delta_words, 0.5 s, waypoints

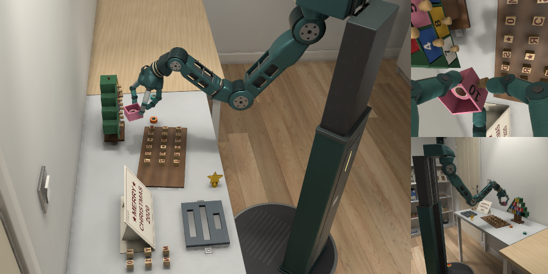R -190 1027 1378, -30 94 -16, 83 17 -53, 42, tips 0 -34 152, 16 9 148, -31 18 153. Base. Camera 1228, 3 64 76, 100 -4 0

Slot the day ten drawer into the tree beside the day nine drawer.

R right 16 down 56 away 125 cw 17 close 15t500511497i500500500m514491495 B500500500
